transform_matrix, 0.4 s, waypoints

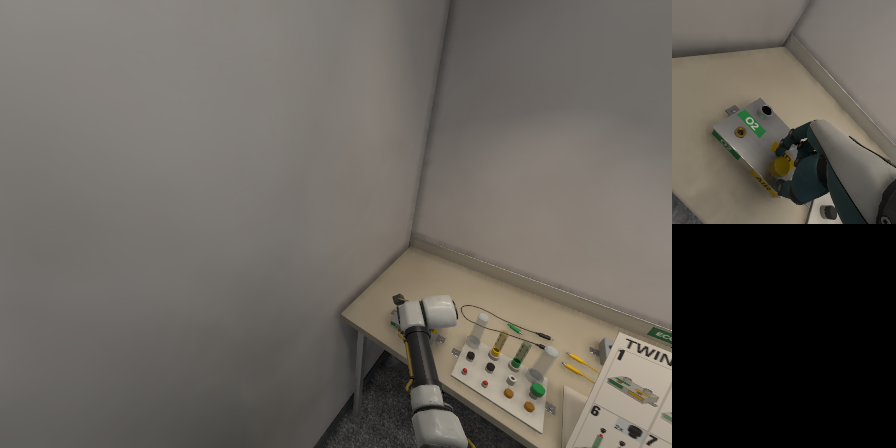R 632 -198 52, 0 0 -100, 94 -33 0, 15, tips 5 26 125, 24 69 126, 7 44 70, -10 41 62, -22 41 56. Base. Camera 83 10 719, 86 12 -49, 14 -99 0
matrix: 0.333 0.943 0.001 0.632 0.943 -0.333 0.000 -0.198 0.000 0.001 -1.000 0.052; gripper: 0.015; thumb: 0.005 0.026 0.125; index: 0.024 0.069 0.126; middle: 0.007 0.044 0.070; ring: -0.010 0.041 0.062; little: -0.022 0.041 0.056
base: 0.000 0.000 0.000

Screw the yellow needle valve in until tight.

matrix: 0.333 0.943 0.001 0.632 0.943 -0.333 -0.001 -0.199 0.000 0.001 -1.000 0.052; gripper: 0.000; thumb: 0.007 0.045 0.123; index: 0.025 0.050 0.122; ring: -0.010 0.041 0.063
